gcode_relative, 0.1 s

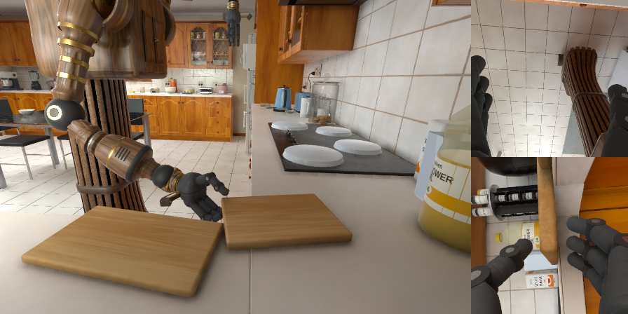R 481 -491 910, 82 -57 0, 1 0 -100, 37, tips 0 -28 145, 23 27 146, 0 26 146, -23 27 146. L 434 371 1379, 0 0 -100, 0 -100 0, 126, tips 0 76 145, 23 -74 147, 0 -74 147, -23 -74 147. Camera 542 -1003 1195, -6 95 -31, 100 7 2

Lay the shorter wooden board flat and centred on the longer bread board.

T1 G91 G1 X5.1 Y-3.6 Z-0.4 A0.0 B0.0 C0.0 S32.4
T1 M100 (thumb) 0.0 5.5 -1.0
T1 M100 (index) 0.0 -3.1 -1.0
T1 M100 (middle) 0.0 -3.6 -1.0
T1 M100 (ring) 0.0 -2.4 0.0
